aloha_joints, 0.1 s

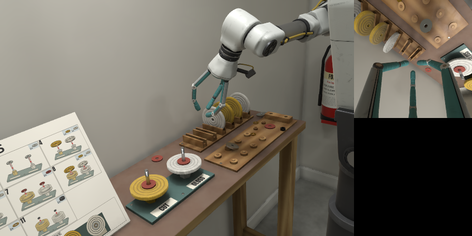R joints 63 44 -90 136 34 -88 -13, 504 -75 141, 47 6 -88, -23 97 -6, 28, tips 0 -20 199, 18 10 200, -18 10 200. Torso joints 483. Base. Camera -159 565 515, 72 -57 -39, -65 -75 -10
[1.095, 0.766, -1.569, 2.367, 0.600, -1.542, -0.220, 0.16, 0.000, -0.020, 0.199, 0.018, 0.010, 0.200, -0.018, 0.010, 0.200, 0.483, 0.000, 0.000, 0.000]

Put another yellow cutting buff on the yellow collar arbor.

[0.997, 1.001, -1.576, 2.411, 0.392, -1.358, -0.229, 0.16, 0.000, -0.021, 0.200, 0.017, 0.010, 0.200, -0.018, 0.010, 0.200, 0.483, 0.000, 0.000, 0.000]
